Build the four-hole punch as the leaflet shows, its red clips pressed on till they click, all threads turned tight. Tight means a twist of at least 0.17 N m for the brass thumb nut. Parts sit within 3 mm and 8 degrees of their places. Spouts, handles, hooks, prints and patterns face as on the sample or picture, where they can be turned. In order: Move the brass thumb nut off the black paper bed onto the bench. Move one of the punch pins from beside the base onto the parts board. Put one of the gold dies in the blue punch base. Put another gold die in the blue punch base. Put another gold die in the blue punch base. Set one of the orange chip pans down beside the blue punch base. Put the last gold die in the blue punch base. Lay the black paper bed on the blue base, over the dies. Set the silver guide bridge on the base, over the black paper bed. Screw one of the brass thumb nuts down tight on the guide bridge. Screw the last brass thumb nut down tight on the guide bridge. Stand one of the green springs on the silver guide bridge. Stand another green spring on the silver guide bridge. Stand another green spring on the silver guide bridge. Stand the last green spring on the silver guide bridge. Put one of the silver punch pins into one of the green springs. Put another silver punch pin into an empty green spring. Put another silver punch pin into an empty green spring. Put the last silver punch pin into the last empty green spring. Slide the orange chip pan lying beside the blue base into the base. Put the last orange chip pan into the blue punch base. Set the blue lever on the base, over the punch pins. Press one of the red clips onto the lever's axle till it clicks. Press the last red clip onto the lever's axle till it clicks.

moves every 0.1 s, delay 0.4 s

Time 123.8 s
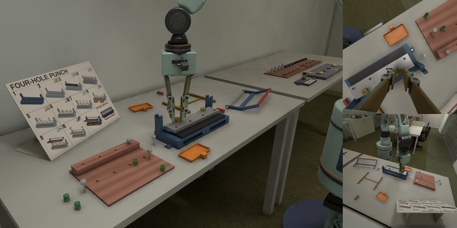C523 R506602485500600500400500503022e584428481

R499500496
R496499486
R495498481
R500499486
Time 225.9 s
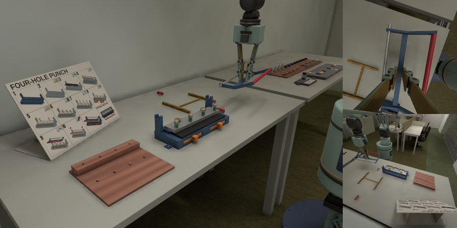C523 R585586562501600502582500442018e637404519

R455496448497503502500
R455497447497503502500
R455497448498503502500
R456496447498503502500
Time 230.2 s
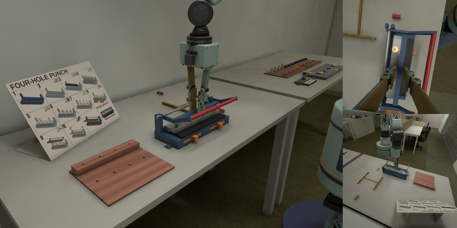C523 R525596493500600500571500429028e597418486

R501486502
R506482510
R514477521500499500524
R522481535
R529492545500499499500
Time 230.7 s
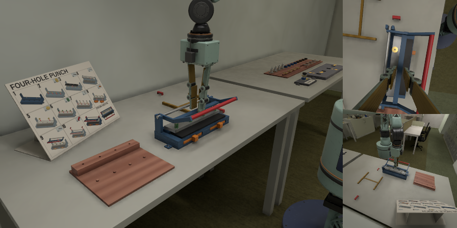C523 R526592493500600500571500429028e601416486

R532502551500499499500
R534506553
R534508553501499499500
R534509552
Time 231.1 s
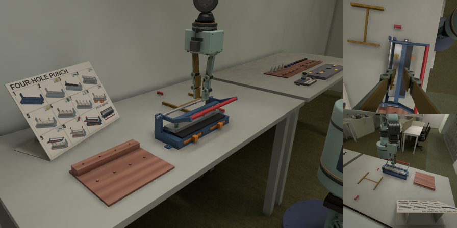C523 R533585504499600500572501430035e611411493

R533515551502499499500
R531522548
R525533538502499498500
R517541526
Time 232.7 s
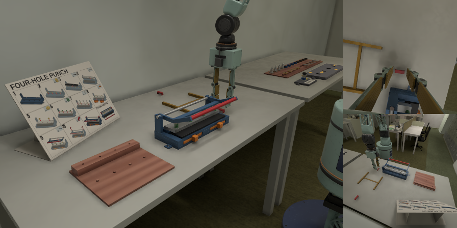C523 R560610547500600500574500433052e607420522

R500511500
R500512500
R500512500
R500509500500500500477
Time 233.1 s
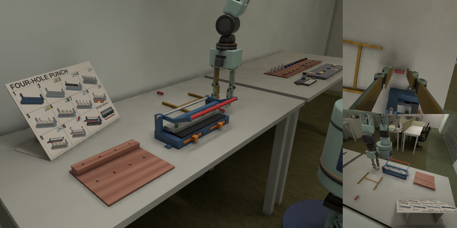C523 R560611546500600500574500432052e605421522

R500505500500499500500
R500502500500497500500
hold
hold
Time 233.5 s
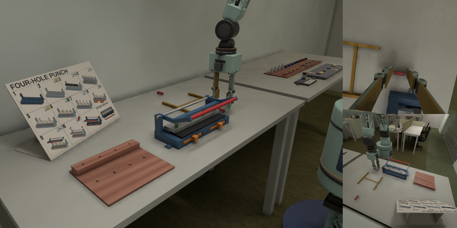C523 R560616546500600500572500431052e602423524

hold
hold
R500494500
R500488500
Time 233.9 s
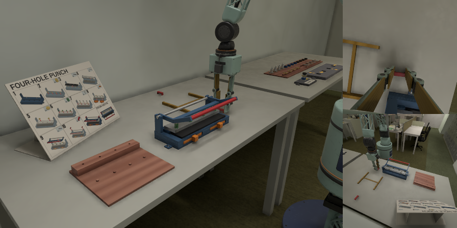C523 R560617546500600500574500433039e602424525

R499483499
R497480497500501500500
R490469491
R482458485500502500500
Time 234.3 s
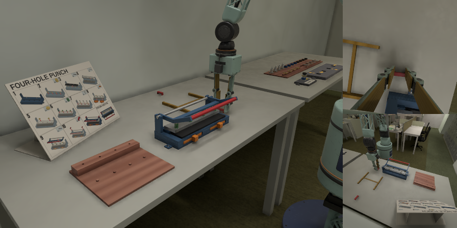C523 R560615546500600500574500433038e603422523

R475451479
R473451476500502500500
R475461477
R479474481499501500500
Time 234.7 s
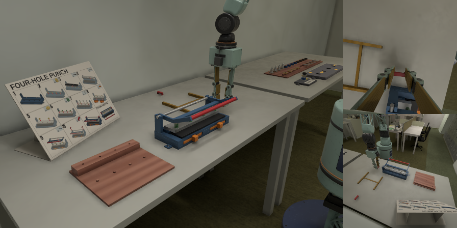C523 R558604544499600500573501432038e611415516

R486495488498501500500
R492509493
R496516498
R499512499
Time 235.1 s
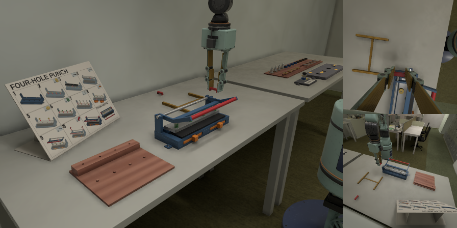C523 R547585535500600502572501430038e617409505

hold
R500502500
hold
hold
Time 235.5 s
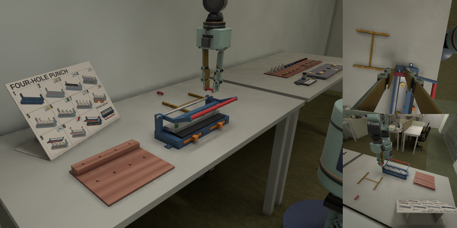C523 R544588532500600500571500430038e613412506

R501503500
R501506500500501500500
R500508500
R500507500
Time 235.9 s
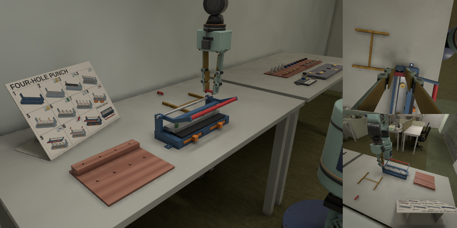C523 R544589532500600500571500430038e612412506

R500507500
R500508500
R500508500
R500507500
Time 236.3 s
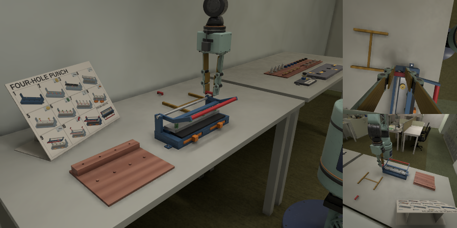C523 R544592532500600500570500429038e610413507

hold
hold
R500504500500500500510
R500499500
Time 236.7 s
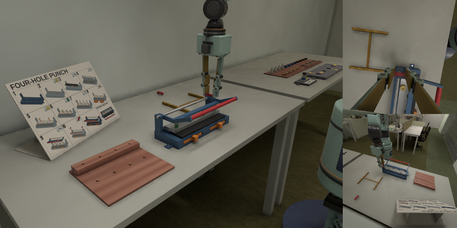C523 R544594532500600499570500429038e609414508

R500494500
R500488501
R497485504
R493485508501500500503
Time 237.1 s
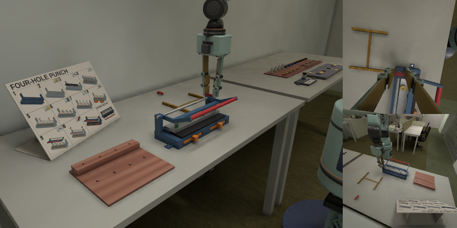C523 R544594532500600499570500429043e610414508

R483489521
R472495535
R463504545
R460508549
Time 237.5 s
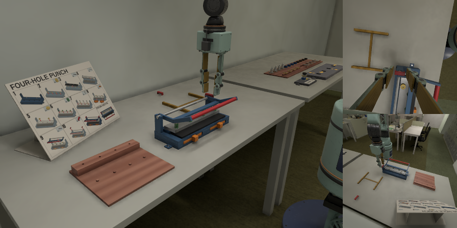C523 R543589533499600500570500429051e613412507

R458511551
R458512552501499501500
R458512551
R458512552
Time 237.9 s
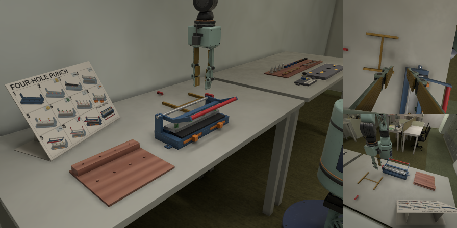C523 R531587548500600499570499429052e604420517

R458511552
R458512552
R458513551
R458514551
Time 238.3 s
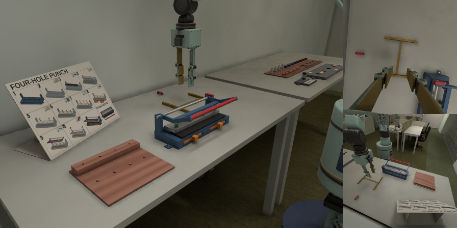C523 R514592570502600498571498430052e591434530

R460518548
R465523542
R477525529
R487524516
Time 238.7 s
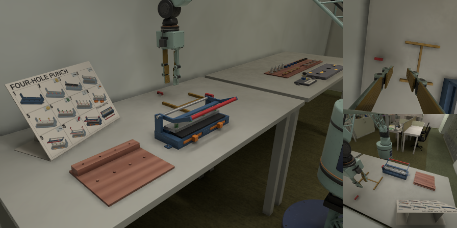C523 R497596592502600498571498430052e580452543

R495518505
R498512501
R499506499
hold
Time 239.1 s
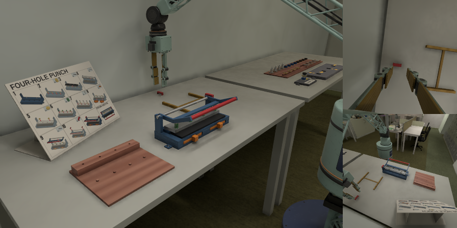C523 R485606607502600498571497430052e572469552

R500500500
hold
hold
hold
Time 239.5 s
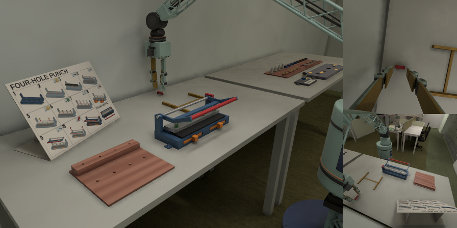C523 R484610608500600500571500430052e571469552

R500504500500501500500
R500508500500503500500
R500512500
R500512500
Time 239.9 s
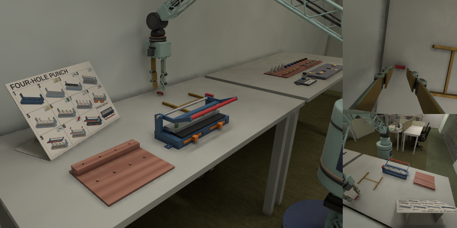C523 R484610608500600500571500429052e571469552

R500511500
R500509500500500500477
R500505500500499500500
R499502500500497500500
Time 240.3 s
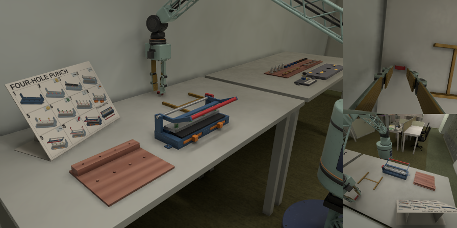C523 R484614608500600500569500428052e570471553

hold
R500500500
hold
hold
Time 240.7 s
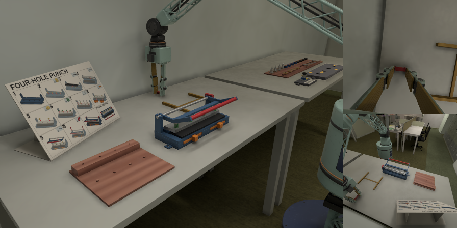C523 R484617608500600500570500429039e570472553

hold
hold
R500494500
R500489500
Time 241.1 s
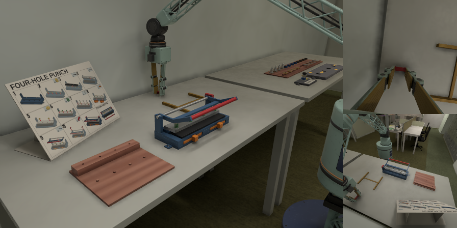C523 R484617608500600500571500430038e570472553

R500485497
R500485493
R500482479
R501480463
R502482449
R503484441
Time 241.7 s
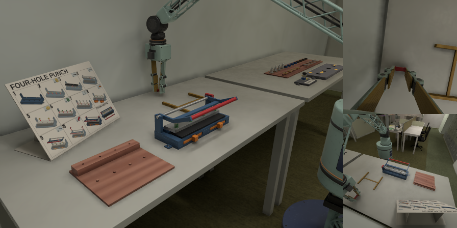C523 R484612607500600500571500430038e571469552

R502487438
R502488437
R502489437
R502490437
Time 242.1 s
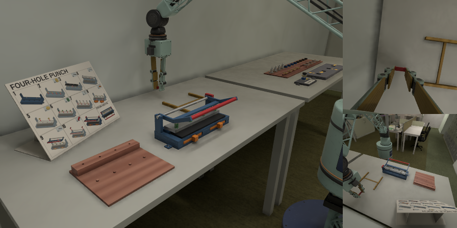C523 R484604590499600501571502430038e573456539

R502489438
R502490437
R502489437
R501490437
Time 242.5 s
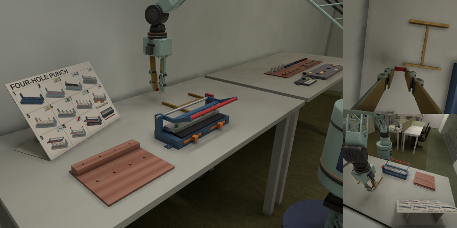C523 R485600563499600502571502430038e575446523

R502489437
R502489438
R502489438
R501489437
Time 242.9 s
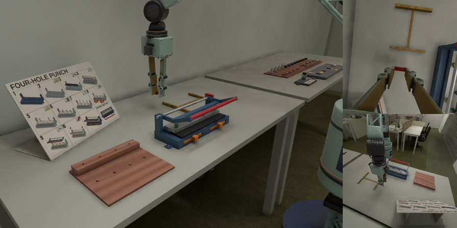C523 R485595537499600502571502429038e577439507

R501489437
R502489437
R502492441
R501495446
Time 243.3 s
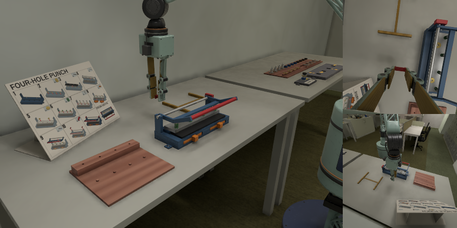C523 R486590510499600502571502429038e579433493

R500500459
R500504474
R500508488
R499508497
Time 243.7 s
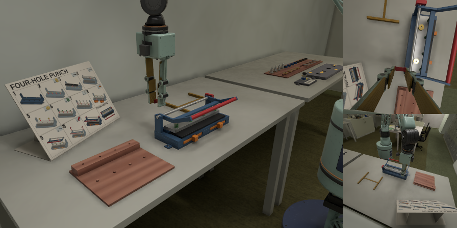C523 R487586484500600502571502430038e581430479

R499506501
hold
hold
hold
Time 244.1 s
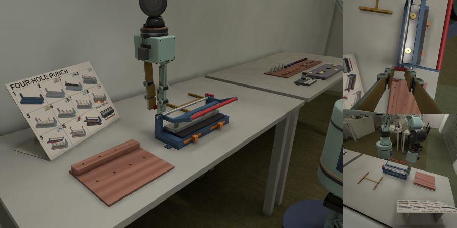C523 R487588474500600501571501430038e580432475

R500503500
R500506500500501500500
R500508500
R500508500
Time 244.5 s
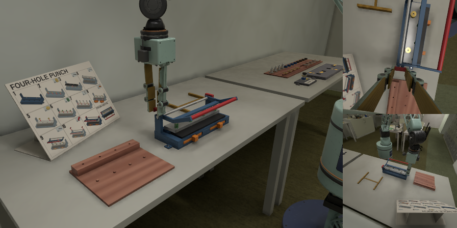C523 R487589475500600500571500430038e580432476

R500508500
R500508500
R499507500
R499507500
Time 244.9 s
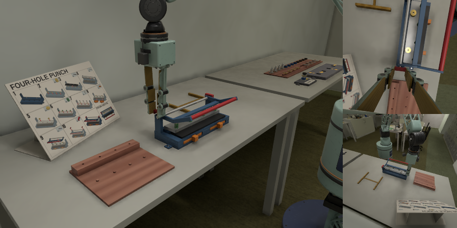C523 R487592475500600500570500429038e579433476

hold
hold
R500503500500500501510
R500499500
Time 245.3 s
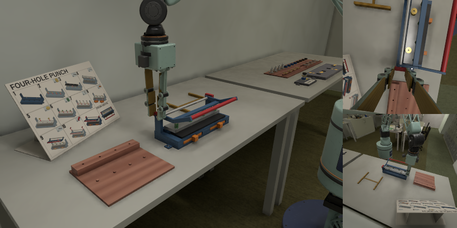C523 R487594475500600500570500429038e578434476

R500493500
R500483500
R500469500
R500458500
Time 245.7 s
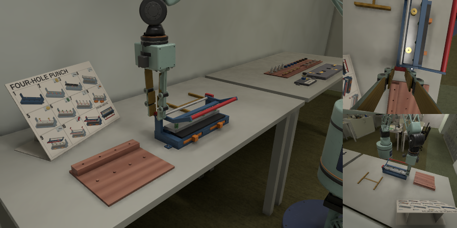C523 R487594475500600500570500429047e578434476

R500451500
R500453500
R500465500
R500479500
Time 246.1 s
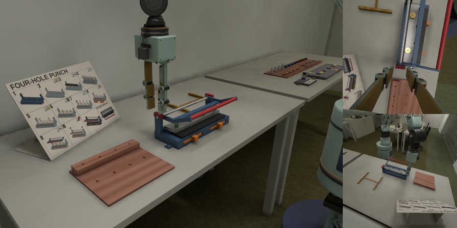C523 R487582475499600500570501429049e584428476

R499491500
hold
hold
hold
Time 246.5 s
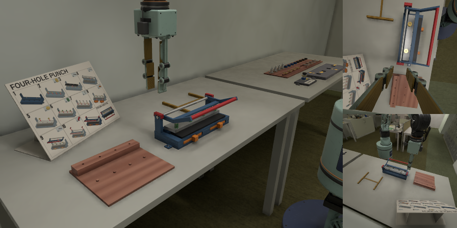C523 R487566475499600500570501429049e590423476

hold
hold
hold
hold
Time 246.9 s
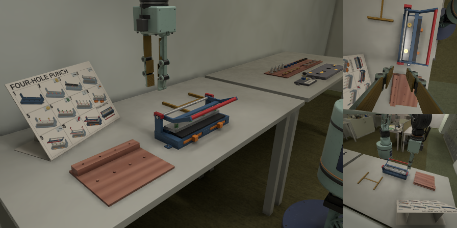C523 R487566475500600500570501429048e590423476

hold
hold
hold
hold
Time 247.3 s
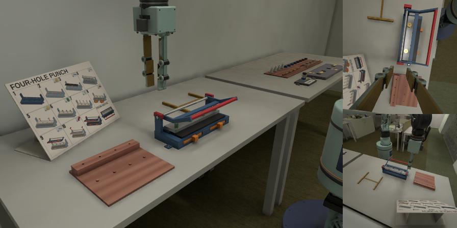C523 R487566475500600500570501429048e590423476

hold
hold
hold
hold
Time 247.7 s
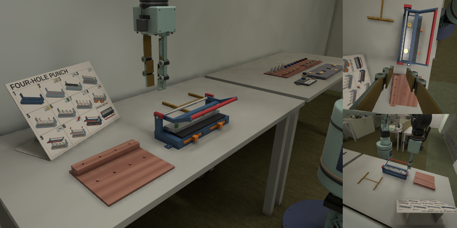C523 R487566475500600500570501429048e590423476

done
